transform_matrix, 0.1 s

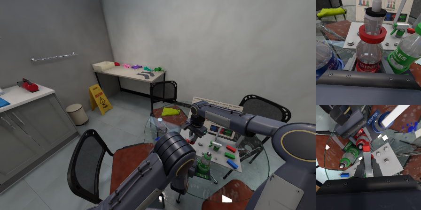R 486 -143 231, 0 -3 -100, 74 67 -2, 20. L 448 -133 70, 83 -32 -47, -36 -93 0, 57. Base. Camera 60 10 759, 81 11 -57, 13 -99 0
right matrix: -0.668 0.744 -0.003 0.486 0.744 0.668 -0.028 -0.143 -0.019 -0.021 -1.000 0.231; gripper: 0.020
left matrix: 0.437 -0.357 0.825 0.448 -0.168 -0.934 -0.316 -0.133 0.884 0.000 -0.468 0.070; gripper: 0.057
base: 0.000 0.000 0.000

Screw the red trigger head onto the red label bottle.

right matrix: -0.749 0.663 -0.001 0.457 0.662 0.749 -0.003 -0.134 -0.001 -0.003 -1.000 0.240; gripper: 0.000
left gripper: 0.051
